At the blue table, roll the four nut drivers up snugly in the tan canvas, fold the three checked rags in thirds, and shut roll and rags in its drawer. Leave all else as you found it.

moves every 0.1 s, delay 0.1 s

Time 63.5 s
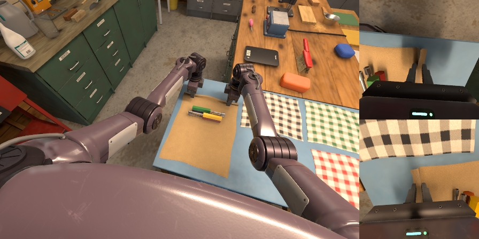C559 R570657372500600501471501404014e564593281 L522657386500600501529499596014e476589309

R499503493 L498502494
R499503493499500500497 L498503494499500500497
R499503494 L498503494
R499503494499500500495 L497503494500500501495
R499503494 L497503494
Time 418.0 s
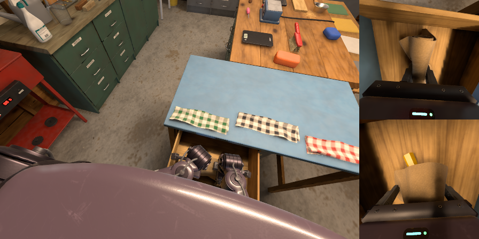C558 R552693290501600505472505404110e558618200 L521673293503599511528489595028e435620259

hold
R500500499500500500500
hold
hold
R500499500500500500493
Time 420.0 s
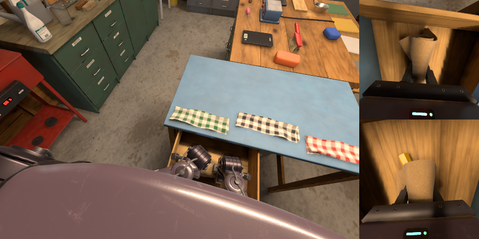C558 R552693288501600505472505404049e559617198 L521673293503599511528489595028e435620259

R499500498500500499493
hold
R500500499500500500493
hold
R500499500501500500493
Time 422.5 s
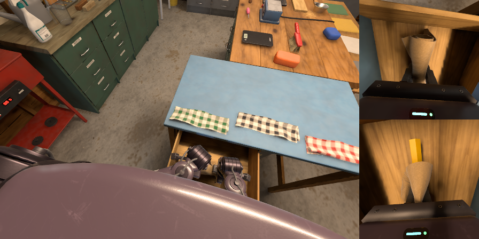C558 R551692287502600505472505404012e560617197 L521673293503599511528489595028e435620259

hold
hold
hold
hold
hold
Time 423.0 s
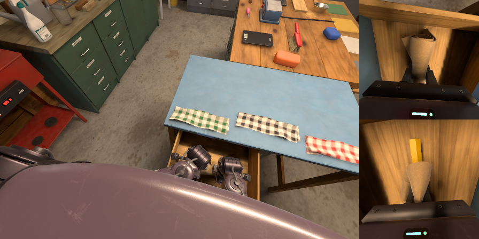C558 R552692287502600505472505404012e559617197 L521673293503599511528489595028e435620259

hold
R499497498 L499498499499500500500
R498494498499500501500 L498498499498500500500
R498492498498500501497 L497498499498500500500
R499491498 L497499499
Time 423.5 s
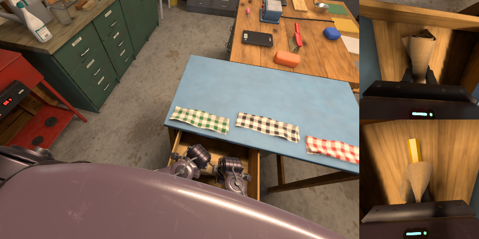C558 R551691287501600505472505404008e559617197 L520673293503600509527490596028e436620258

R499491498499500500500 L497499499499501501500
R498491497499500500497 L497498499498501501493
R499491498499500500500 L497498499498500500500
R499491498499500501497 L497499498499500500493
R498491498499500501500 L497499499499500501500
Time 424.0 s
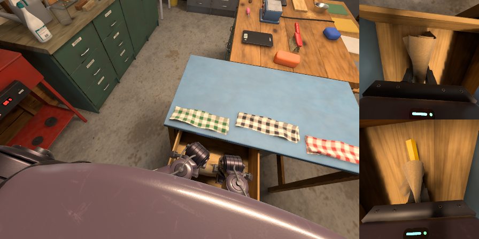C558 R551687286501600502472502404006e561616197 L519673293502600506528494596026e436620256

R498491497499500500500 L497499499498500501500
R499490498498500500500 L497499499498500501500
R498490498498500501500 L497499498498500501500
R497491497498500502500 L496498498497500501500
R497491496498500502500 L496498498496500501500
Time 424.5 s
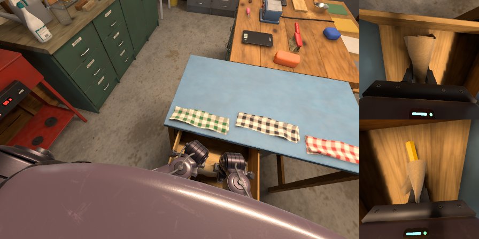C558 R550682285500600499472499404005e563617197 L518672293501600503528497596026e437620254

R497491496497500501500 L496499498496500501500
R497491497497500501500 L496499498496500501500
R498491497498500502500 L496499498496500502500
R497491497498500502500 L495499498497500502500
R497491496497500502500 L494499498497499502500
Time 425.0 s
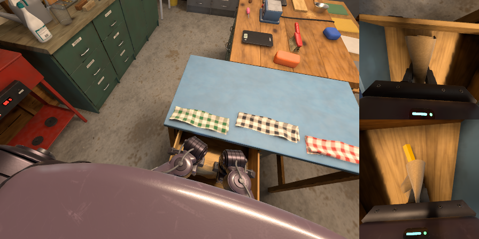C558 R549678283499600494473494404005e563617198 L516672292499600495529505596026e439621251

R498491497497500502500e499501504 L495500498496499502500
R499493498e499501502
hold
hold
R500498500
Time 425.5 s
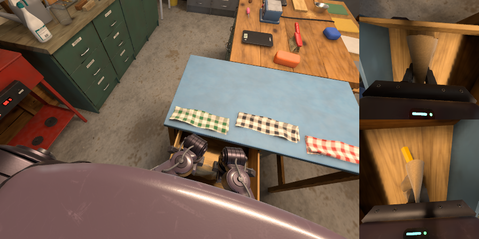C558 R547675282498599489473489404005e564617200 L516671291498599490528510595026e441621250

hold
hold
R500494501503501501500 L497497501502500500500
R499490503505501501500 L497492502504500500500
R499488503506501501500 L497490503505500500500
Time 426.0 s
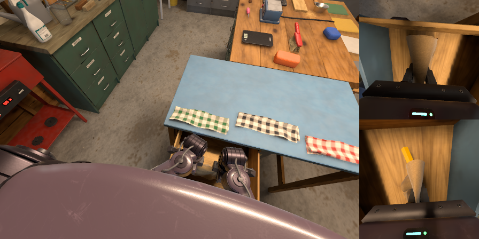C558 R547675282499600490472490404005e565617200 L516670291499600491528509596026e440621250

R499488503506501501500 L497490503505500500500
R500488503506500501500 L498490503505499500500
R500488504506500501500 L498490503505499500500
R500485505505501500500 L498487505505500500500
R501483506505500500500 L499485506504500499500
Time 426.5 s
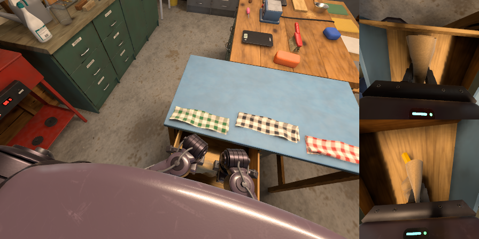C558 R547669284499600500472500404005e568616197 L515664293500600500528500596026e435620256

R502482507505500500500 L500485507504500499500
R502482507505500500500 L499485507505500500500
R501482507505500500500 L499484508505499500500e496497518
R501482507505500500500 L500484508504499499500e497497517
R502482507505500500500 L500485508504500499500e498497514
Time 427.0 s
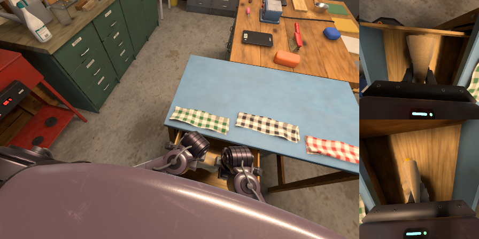C558 R548661288502600508472508404005e574616199 L516656297502600509528491596026e433619263

R502481507506500500500 L499484507505500499500e498497513
R501481506506500500500 L499484507505499499500
R501481507505500500500 L499484508504499500500
R502482508505500500500 L499484509504499500500
R502482508505500500500 L500485509505499499500
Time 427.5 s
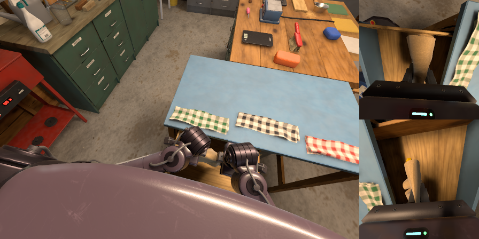C558 R549653292504599516472516405005e580615202 L517648301504599516528484595026e432618270

R501482508505500500500 L500485509505500499500
R501482508506500500500 L499484510505499499500
R501482508506500500500 L499485510504499499500
R501483508505500500500 L499486510504499499500
R502484508 L500486510504499500500
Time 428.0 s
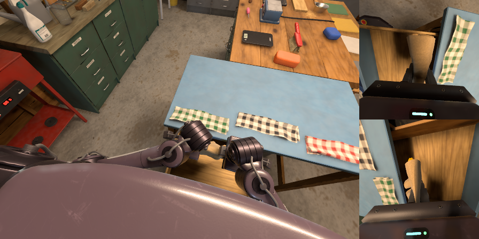C558 R550643297507597525472526408005e584615206 L518638306507597524528475593026e432616276

R502485508503499501500 L500487510503499500500
R501485509503499500500 L499488510
R501486508503500500500 L499488510502499500500
R501486509503500501500 L499488511
R501486509 L499488511502499499500
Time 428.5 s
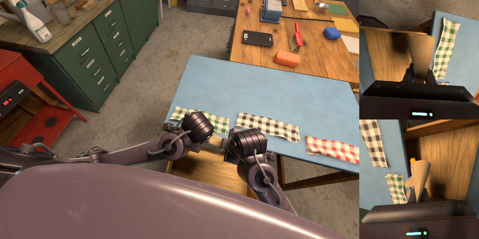C558 R551636302509595529473530409005e585616212 L519631311508595529527470591026e435615280

R502486509503499501500 L500489511502499499500
R501486510 L500489512502499500500
R501487510503500501500 L499489512502499500500
R502488509 L499490511502499500500
R501491504502500501500 L499494507
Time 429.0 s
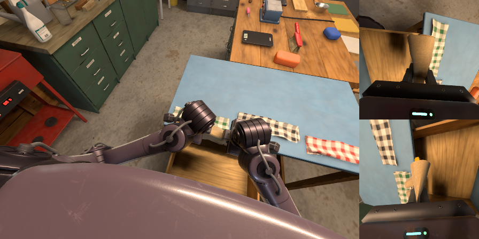C558 R552629308509594532473533410005e583617218 L520625317509594532527467590026e438615282

hold
hold
R500498499
hold
hold
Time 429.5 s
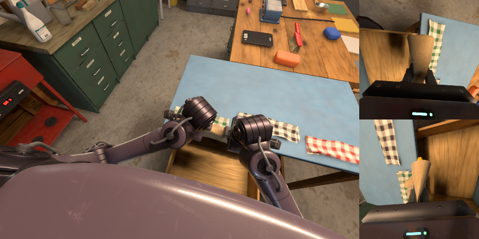C558 R552628310510594533472534410005e583617220 L520623318509594533527466590026e439615283

hold
hold
hold
hold
hold
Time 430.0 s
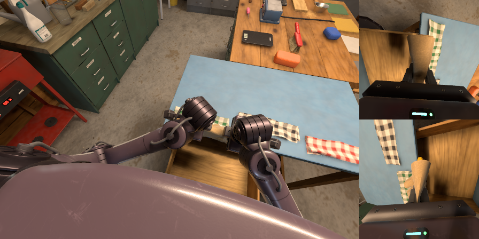C559 R552628310509594533472534410005e583617220 L520623318509594533527466590026e439615283

hold
R499492498503499501500 L497495500502499499500
R499487498505499500500e508497500 L497489500504499499500e495495510
R500485498505499500500 L497487500504499499500e495493512
R500486498505500500500 L497488501504499499500e496495510
R500486499505500500500 L497488501505499499500
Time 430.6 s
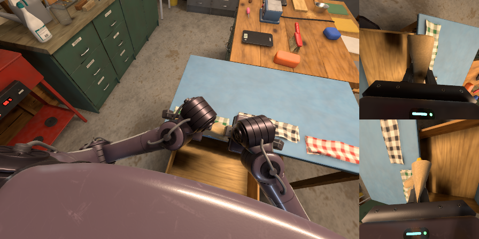C558 R552624309511592537473539412005e586616221 L520619318511592537526461588026e437613287

R500485499506499500500 L497487502505499499500
R499485500506499500500 L496488503505499499500
R499486502506499500500 L496489505505499499500
R499487505505499501500 L497489508504499499500
R500487508504499501500 L497490511503499499500
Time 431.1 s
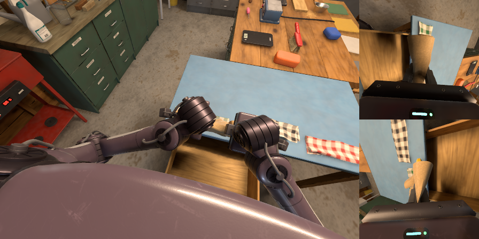C558 R552617310513588545474547415005e591614224 L519613319513588545526453585026e436610291

R500489512 L496492515
R499492516 L496494519
R499495518 L496497521
R499497518 L496499521
R499498518 L497500521
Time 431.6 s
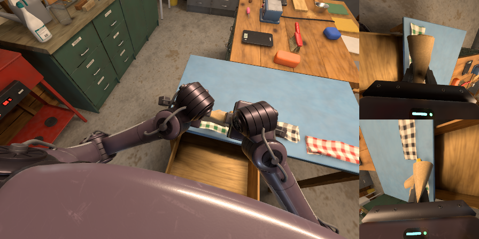C559 R552613319514587547474549417005e587615231 L519609328514587547526451583026e438610291

R499497518500499501500 L497500521500499500500
R500497518 L497500521
R500498518 L497500521500499500500
R499498518501499502500 L497500521
R499497518 L497500520499499501500
